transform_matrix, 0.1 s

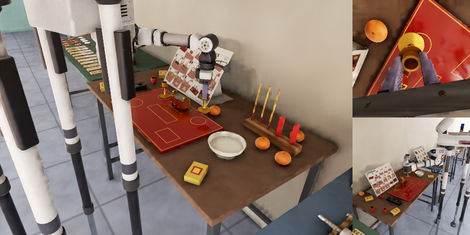R 605 -129 140, 1 0 -100, -91 -42 -1, 29. Base. Camera -311 -653 631, 69 52 -50, 60 -80 1
matrix: 0.421 -0.907 0.007 0.605 -0.907 -0.421 0.000 -0.129 0.003 -0.007 -1.000 0.140; gripper: 0.029
base: 0.000 0.000 0.000

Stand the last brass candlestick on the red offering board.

matrix: 0.422 -0.907 0.001 0.583 -0.907 -0.422 0.000 -0.115 0.000 -0.001 -1.000 0.118; gripper: 0.000
